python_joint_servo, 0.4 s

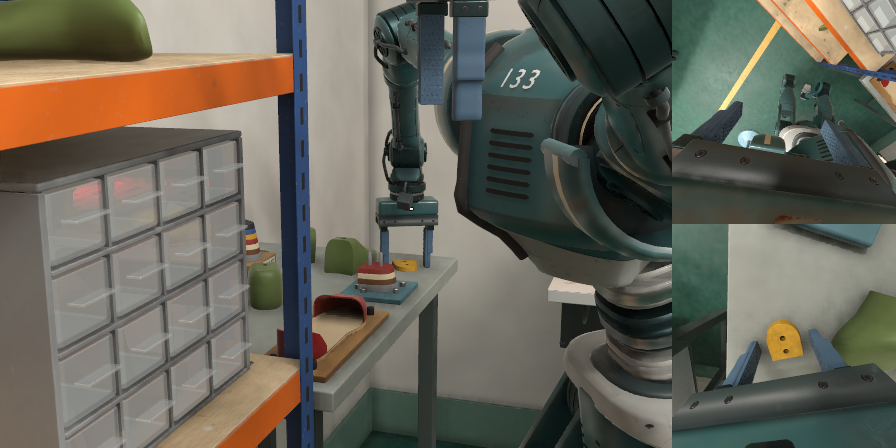R joints -37 114 -70 74 30 40 165, 80 -722 12, 1 0 -100, 100 -1 1, 68. L joints 125 55 -68 127 -38 113 -92, 226 202 399, 0 -1 -100, 0 -100 1, 110. Torso joints 379. Base. Camera 394 908 460, -11 -97 -22, -99 11 -1
right.servo_j([-0.648, 1.994, -1.220, 1.288, 0.524, 0.703, 2.882])
right.gripper.move(0.068)
left.servo_j([2.189, 0.954, -1.178, 2.212, -0.671, 1.973, -1.605])
left.gripper.move(0.110)
torso.move(0.379)
base.move(0.000, 0.000, 0.000)

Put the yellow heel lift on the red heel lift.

right.servo_j([-0.643, 1.989, -1.224, 1.284, 0.527, 0.707, 2.876])
right.gripper.move(0.033)
left.servo_j([2.190, 0.952, -1.179, 2.210, -0.671, 1.973, -1.605])
